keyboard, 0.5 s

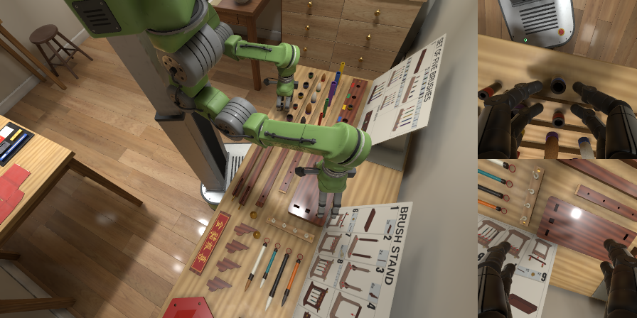R 151 689 255, 0 100 0, 7 0 100, 126, tips 18 -74 147, 18 74 147, -18 74 147, -18 -74 147. L 83 838 725, 0 100 0, 29 0 96, 41, tips 18 29 147, 18 -29 146, -18 -28 146, -18 28 147. Base. Camera 866, -13 87 48, 99 15 0

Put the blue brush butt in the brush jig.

L> d1 f5 x3 thumb 0 -3 0 index 0 2 0 middle 0 2 0 ring 0 -3 0
